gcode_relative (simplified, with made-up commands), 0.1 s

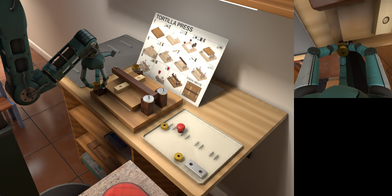R 352 33 81, 0 0 -100, -72 -69 0, 35, tips 0 -25 152, 22 13 153, -22 13 152. Base. Camera -172 -780 723, 57 55 -61, 69 -72 -1

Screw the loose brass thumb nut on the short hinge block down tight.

G91 G1 X0.0 Y0.0 Z0.0 A0.0 B0.0 C7.7 S34.5
